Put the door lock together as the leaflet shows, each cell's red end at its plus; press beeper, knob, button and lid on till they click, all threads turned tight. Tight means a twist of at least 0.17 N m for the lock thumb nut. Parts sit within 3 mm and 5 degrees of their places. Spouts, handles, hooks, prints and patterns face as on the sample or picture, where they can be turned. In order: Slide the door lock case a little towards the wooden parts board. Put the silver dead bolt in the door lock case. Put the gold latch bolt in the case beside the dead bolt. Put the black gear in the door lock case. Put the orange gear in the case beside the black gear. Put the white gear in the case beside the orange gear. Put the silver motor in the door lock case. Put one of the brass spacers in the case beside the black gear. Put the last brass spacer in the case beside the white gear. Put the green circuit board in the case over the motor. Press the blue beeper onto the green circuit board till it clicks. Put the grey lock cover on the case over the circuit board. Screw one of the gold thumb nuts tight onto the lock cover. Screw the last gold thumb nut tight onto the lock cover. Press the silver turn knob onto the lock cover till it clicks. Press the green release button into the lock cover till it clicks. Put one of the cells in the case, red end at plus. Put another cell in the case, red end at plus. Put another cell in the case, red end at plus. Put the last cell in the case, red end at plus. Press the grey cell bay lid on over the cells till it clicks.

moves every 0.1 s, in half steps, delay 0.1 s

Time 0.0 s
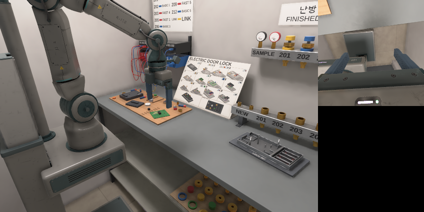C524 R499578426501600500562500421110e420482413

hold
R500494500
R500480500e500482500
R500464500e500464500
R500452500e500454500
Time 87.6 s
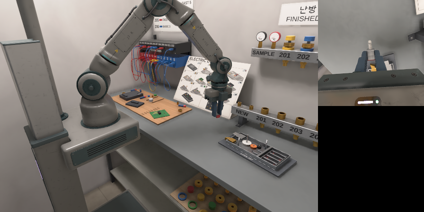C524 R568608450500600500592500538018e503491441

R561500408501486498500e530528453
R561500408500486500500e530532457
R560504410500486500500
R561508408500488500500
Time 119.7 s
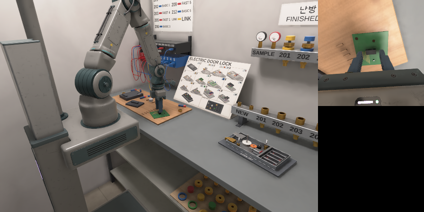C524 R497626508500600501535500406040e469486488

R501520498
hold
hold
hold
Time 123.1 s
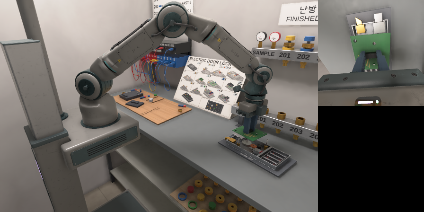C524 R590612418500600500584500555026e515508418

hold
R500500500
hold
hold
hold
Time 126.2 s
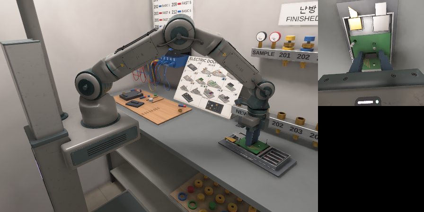C524 R591623418500600500582500557036e518514418

R500482500
R499460502
R482444524500506500500
R463442551500512500500
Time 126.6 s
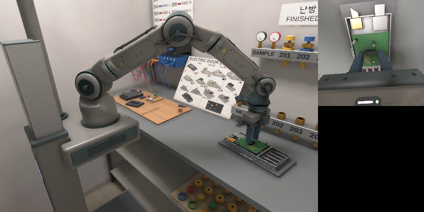C524 R590617419500600501583500555036e516509419

R447454573500518500500e461434549
R438470583501520498500
R434484588503522499500
R434488590502522501500
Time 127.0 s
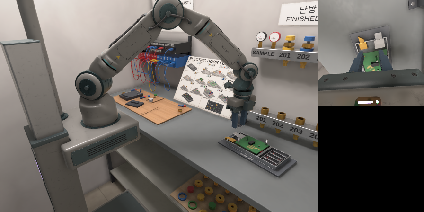C524 R578609436502600501590498543036e508496429

R434490590502522501500
R434492590502522501500
R432494589503522499500
R434496590501522498500
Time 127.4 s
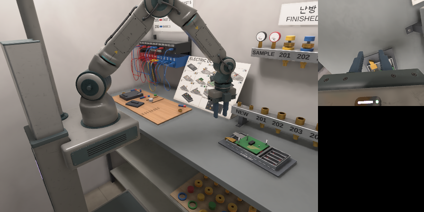C524 R564608455502600502596497528036e500488440

R434496590502524501500
R434498590502524501500
R434500588502522501500
R434500590502522501500
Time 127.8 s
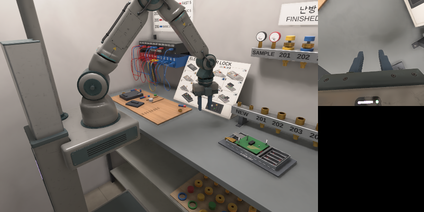C524 R550607475503600503599497511036e493484451

R435500591503522499500
R435500591503522499500
R434502590502522501500
R434502588502522501500
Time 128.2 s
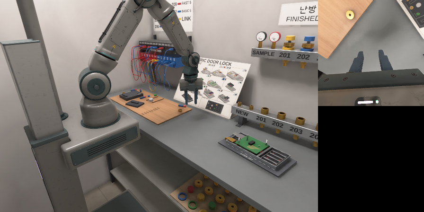C524 R536608494504600504600496495036e485482462

R436502589502522501500
R435504591503522499500
R435506591503522499500
R434506590504522501500
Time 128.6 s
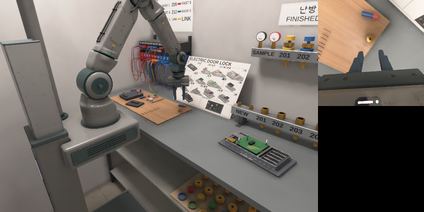C524 R522609513505600505598496479036e478482473

R435506591504524501500e456508558
R435506591503522499500
R434508590503522499500
R436508589504522501500
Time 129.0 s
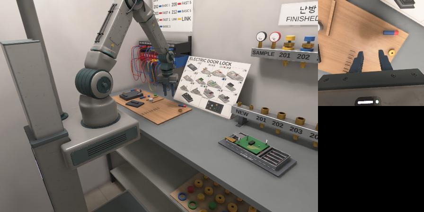C524 R508610533506600506593497463036e468484485

R438510589504522501500
R435512591503522499500
R433512592503522499500
R435512591504522499500
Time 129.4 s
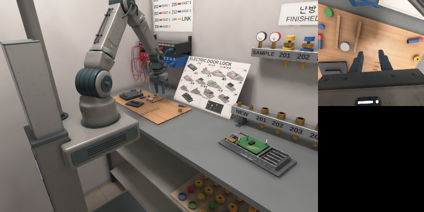C524 R495612552507600507585498448036e459489497

R438516589504522501500
R438520589504522501500
R441524586504520501500
R445528581504520499500
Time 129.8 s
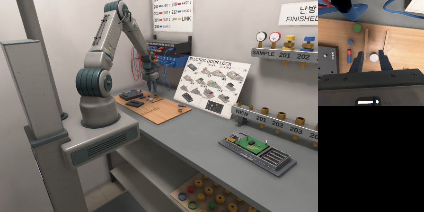C524 R482616571507599508576500435036e450498508

R462530561503514499500
R475530538502508501500
R491520516502504501500
hold
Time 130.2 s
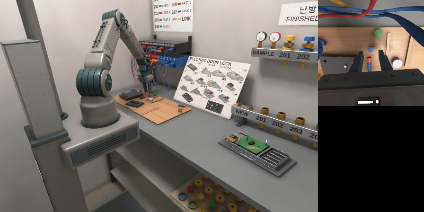C524 R475622580508599508571500429036e446505514

hold
hold
hold
hold
R504518501500500500493
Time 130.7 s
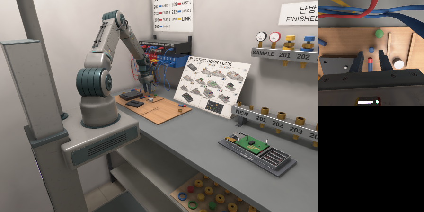C524 R475622580508599509571501429036e446505514

R506534502
R506536502
R503524503
R500512500
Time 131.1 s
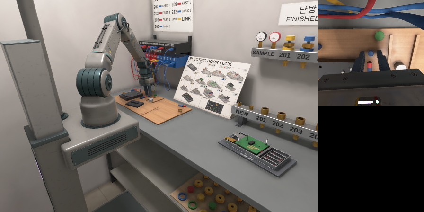C524 R477628580508599509571500429029e447509516

hold
hold
R500500500
R500500500499500502479
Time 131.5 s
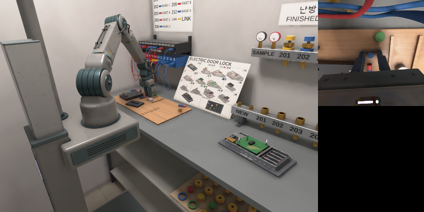C524 R476629580508599509571501429029e447509517

hold
hold
hold
R501496498
R505482491
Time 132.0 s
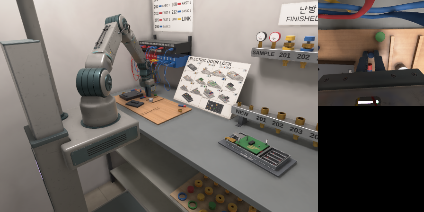C524 R476629580507599509571501429014e448509517

R511466478500498500500
R530458451500494500500
R551460426500490500500
R562466411500486500500
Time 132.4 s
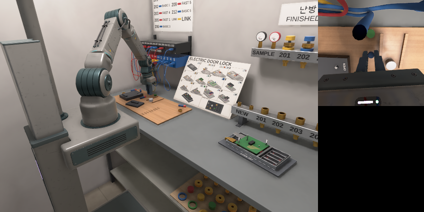C524 R482621571507599509574501432014e452500510

R565474407498486499500
R565480407498486499500
R565482407497486501500
R566484406499486502500
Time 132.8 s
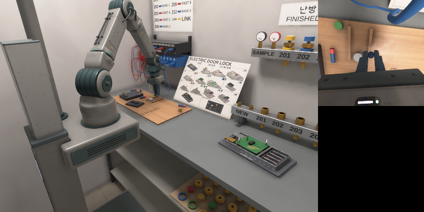C524 R496617551506599509580500440014e462491498

R568486406500488500500
R565488407500488500500
R565490409498486499500
R567490408498486499500
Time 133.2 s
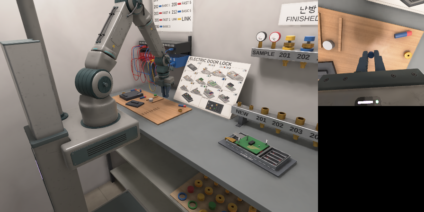C524 R510614532506599510586500449014e472486485

R567490408500486500500
R567492408500486500500
R567492408500486500500
R567494408500486500500e537496444
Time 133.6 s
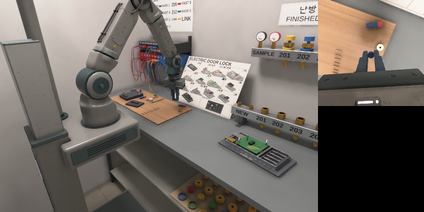C524 R524612512505599510591500458014e482483471

R567494408500486500500e535498444
R567496408498486499500
R569494409498488499500
R567496408500488500500
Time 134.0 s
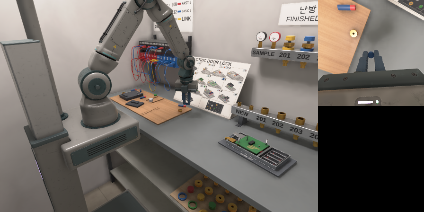C524 R539611493504599510594499467014e489483459

R567496408500486500500
R567498408500486500500
R569498409500486500500
R567500408500486500500
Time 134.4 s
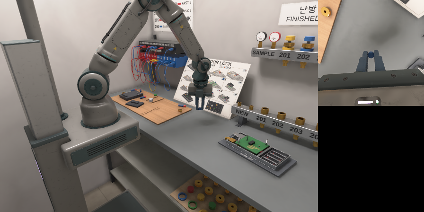C524 R551610475503599511597500475014e494485450

R569500409501486498500
R569500409501486498500
R569500409500486500500
R567502408500486500500
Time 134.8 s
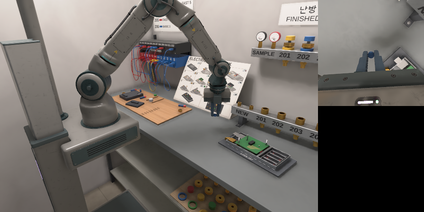C524 R567610453502599511599499487014e503491434

R566504410500488500500
R568504411501488498500
R569506409501486498500
R570508407501486498500
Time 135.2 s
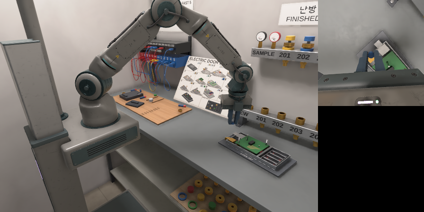C524 R581611434501599512600499497014e510500423

R569512409500486500500
R565518414498488499500
R558526424499488497500
R537532451
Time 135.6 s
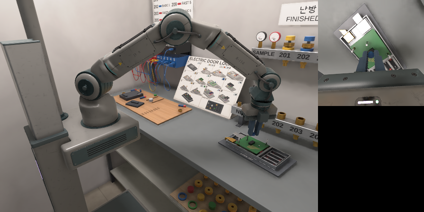C524 R595615415500599512600499506014e517514414

R515534480
R503522497
R499508502500500500500
hold
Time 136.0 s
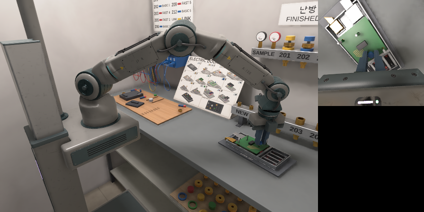C524 R597620413501599512600498507014e519519412

hold
R500500500
hold
R498502499
R498504499
R498506499
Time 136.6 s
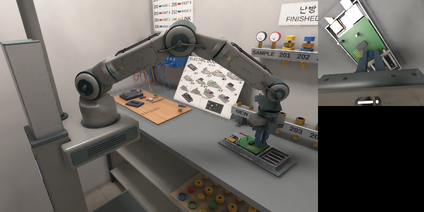C524 R596620413501599512600498507014e519519412

R500510500499500502500
R500512500
R499512502
R500512500
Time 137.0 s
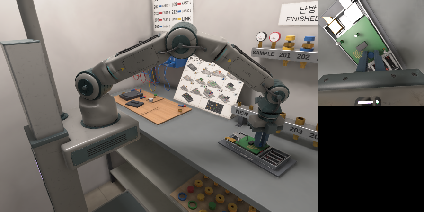C524 R596622413500599512600499507014e520520412

R500512500
R500514500
R499518502
R499522502
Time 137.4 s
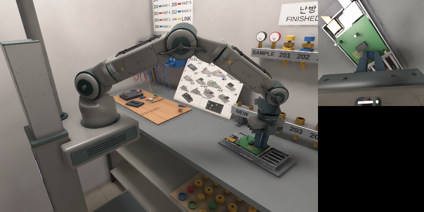C524 R596623413500599512600499507014e520521412

R499526502
R499530502
R499536502
R499540502
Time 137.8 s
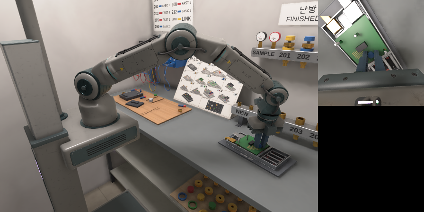C524 R596623412501599512600498507014e520521412

R499546502
R499550502
R504504499500500500500
hold
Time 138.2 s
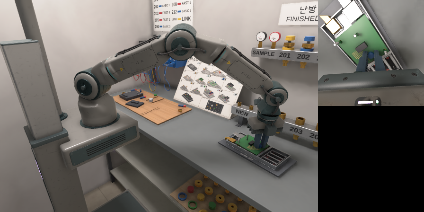C524 R596623412501599512600498507014e520521412

hold
hold
hold
hold
R504500501
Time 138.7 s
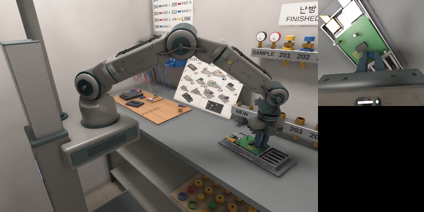C524 R597623412500599511600499507014e520521412

hold
R504498501
hold
hold
R500500500500500500500
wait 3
R500500500500500500510
hold
hold
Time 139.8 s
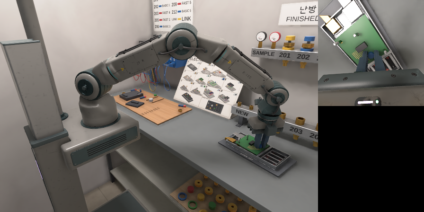C524 R597623412500599511600499507024e520521412

hold
R499492502
R499472504
R488454517500498500500
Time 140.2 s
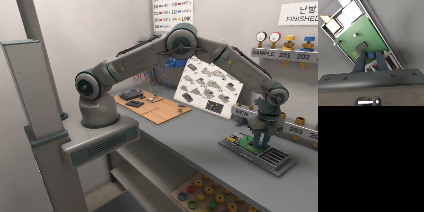C524 R597622412500599511600499507024e519519412

R459454544500496500500
R433462567500494500500
R421472578498492499500
R418480579498490499500
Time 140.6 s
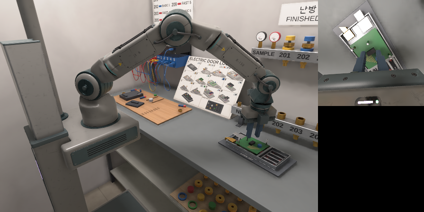C524 R587613422501599511599498510024e512504417

R418486579498490499500
R418488579500492500500
R418488579500492500500
R420490579498492499500
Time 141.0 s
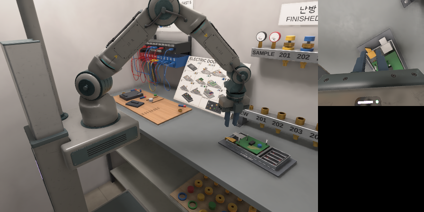C524 R570610439501599510599497517024e503492425

R420492579498492499500
R419494581497490501500
R418496579499490502500
R418496579500492500500
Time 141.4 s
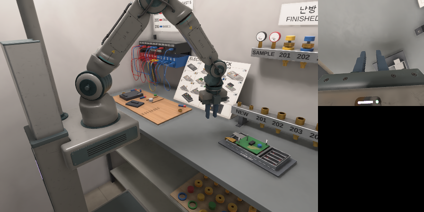C524 R553609456500600508597498524024e495484434

R418496579498492499500
R420496579498492499500
R420496579498490499500
R420498579500492500500
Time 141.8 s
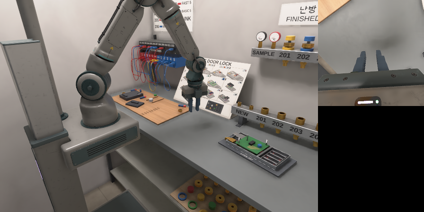C524 R536608473501600508596497529024e488479444

R418498581499492502500
R420498579497492501500
R420498579498490499500
R420500579498490499500
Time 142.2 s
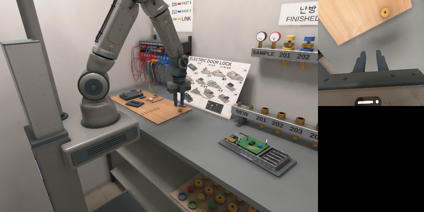C524 R521608488500600507594498534024e482477452

R420502579500492500500
R420502579500492500500
R420500579498490499500
R420502579498490499500
